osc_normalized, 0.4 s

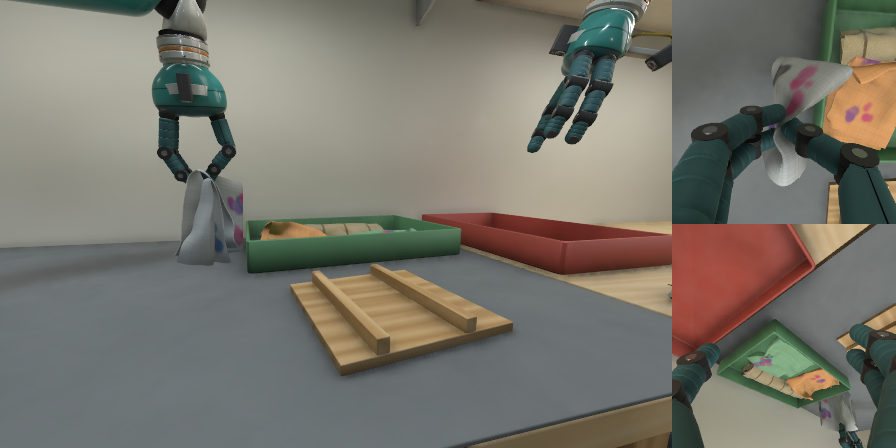R 506 -391 184, 19 28 -94, -83 56 0, 110, tips 0 -64 146, 12 62 147, -12 62 147. L 626 88 127, 16 -4 -99, 9 -99 5, 0, tips 0 6 143, 12 -7 145, -12 -8 145. Base. Head -12 8. Camera 178 -19 117, 97 -20 -14, -21 -98 0

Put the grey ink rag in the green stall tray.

[0.000, 0.000, 0.000, 0.000, 0.000, 0.000, -0.74, 0.000, 0.000, 0.000, 0.000, 0.000, 0.000, 0.000, 0.000, 0.000, 0.007, -0.148, -0.022, 0.000, 0.000, 0.000, 1.00, 0.000, 0.000, 0.000, 0.000, 0.000, 0.000, 0.000, 0.000, 0.000, 0.000, 0.000, 0.000, 0.000, 0.000]
